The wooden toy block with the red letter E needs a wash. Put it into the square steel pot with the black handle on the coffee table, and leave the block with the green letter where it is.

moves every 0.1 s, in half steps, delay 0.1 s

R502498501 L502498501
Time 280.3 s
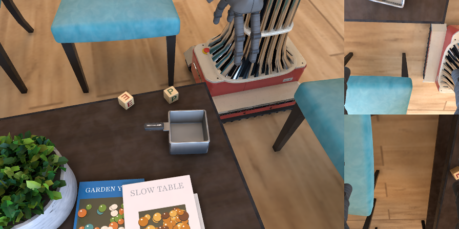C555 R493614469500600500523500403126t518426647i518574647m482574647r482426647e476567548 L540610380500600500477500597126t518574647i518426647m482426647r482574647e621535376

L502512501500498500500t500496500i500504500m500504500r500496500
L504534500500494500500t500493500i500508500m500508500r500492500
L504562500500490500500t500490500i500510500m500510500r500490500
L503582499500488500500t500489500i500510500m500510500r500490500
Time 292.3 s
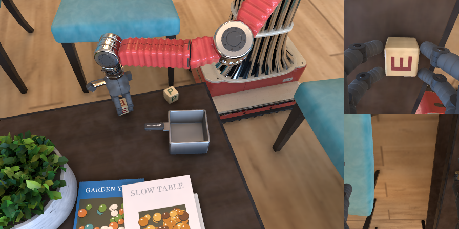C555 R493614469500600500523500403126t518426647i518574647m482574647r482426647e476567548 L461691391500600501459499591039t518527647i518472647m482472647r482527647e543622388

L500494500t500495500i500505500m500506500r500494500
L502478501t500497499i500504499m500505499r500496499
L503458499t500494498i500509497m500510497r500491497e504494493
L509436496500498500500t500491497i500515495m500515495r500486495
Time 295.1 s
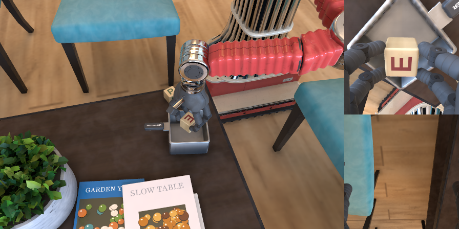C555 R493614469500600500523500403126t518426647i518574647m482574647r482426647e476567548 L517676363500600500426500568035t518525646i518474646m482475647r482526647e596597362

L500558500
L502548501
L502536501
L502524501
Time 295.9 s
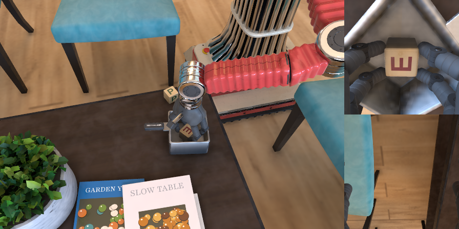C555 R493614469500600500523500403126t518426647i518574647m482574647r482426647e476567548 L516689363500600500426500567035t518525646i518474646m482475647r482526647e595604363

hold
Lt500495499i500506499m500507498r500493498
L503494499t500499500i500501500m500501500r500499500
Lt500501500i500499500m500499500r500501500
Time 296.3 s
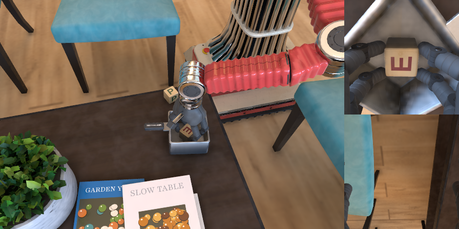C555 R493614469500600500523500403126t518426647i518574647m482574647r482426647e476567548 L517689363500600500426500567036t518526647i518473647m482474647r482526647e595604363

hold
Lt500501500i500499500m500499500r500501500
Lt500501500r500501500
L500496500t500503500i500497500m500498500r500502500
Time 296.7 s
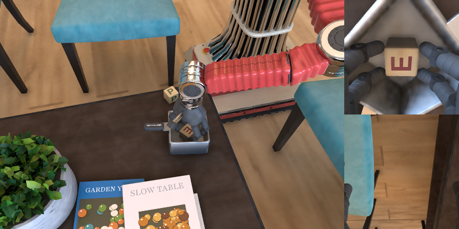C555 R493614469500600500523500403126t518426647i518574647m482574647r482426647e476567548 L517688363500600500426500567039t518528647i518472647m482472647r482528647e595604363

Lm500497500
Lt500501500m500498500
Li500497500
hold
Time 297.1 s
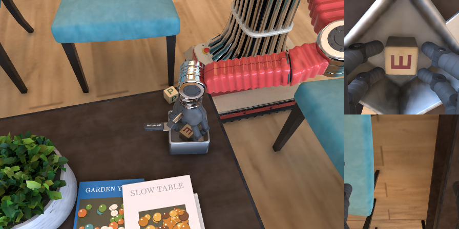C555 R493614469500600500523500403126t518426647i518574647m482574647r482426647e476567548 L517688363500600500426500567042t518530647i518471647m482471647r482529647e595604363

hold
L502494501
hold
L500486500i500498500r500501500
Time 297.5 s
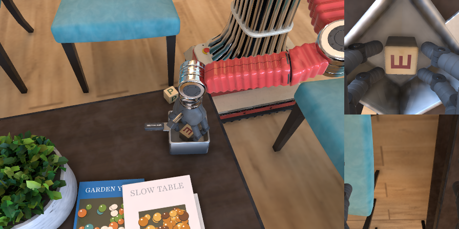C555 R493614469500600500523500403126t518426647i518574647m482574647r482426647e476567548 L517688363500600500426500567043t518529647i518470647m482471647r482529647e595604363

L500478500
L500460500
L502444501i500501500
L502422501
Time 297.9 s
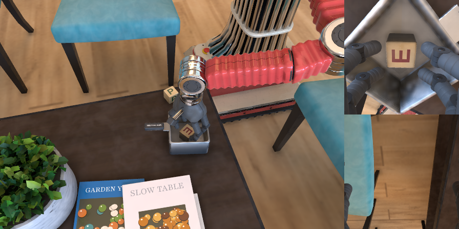C555 R493614469500600500523500403126t518426647i518574647m482574647r482426647e476567548 L517681363500600500426500567044t518529647i518469647m482470647r482530647e596600362

L500404500
L502394501
L502396501
L503412499
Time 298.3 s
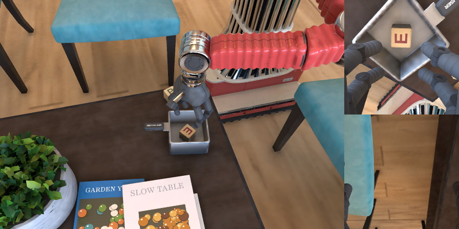C555 R493614469500600500523500403126t518426647i518574647m482574647r482426647e476567548 L517661363500600500426500567043t518529647i518470647m482470647r482530647e598591360

L501428498
L502456501
L502478501
hold
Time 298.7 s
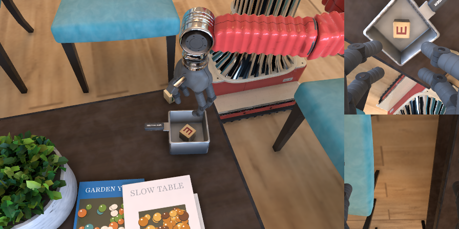C555 R493614469500600500523500403126t518426647i518574647m482574647r482426647e476567548 L517651363500600500426500567043t518529647i518470647m482470647r482530647e599588360

hold
hold
hold
hold
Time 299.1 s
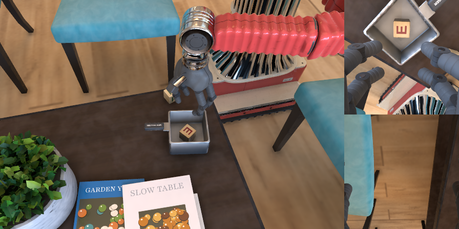C555 R493614469500600500523500403126t518426647i518574647m482574647r482426647e476567548 L517651363500600500426500567043t518529647i518470647m482470647r482530647e599588360

hold
hold
hold
hold
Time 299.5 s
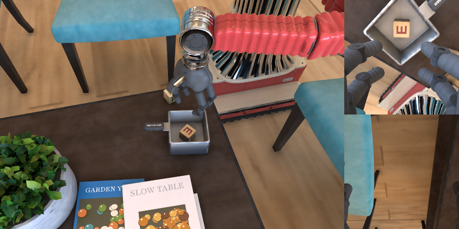C555 R493614469500600500523500403126t518426647i518574647m482574647r482426647e476567548 L517651363500600500426500567043t518529647i518470647m482470647r482530647e599588360

done
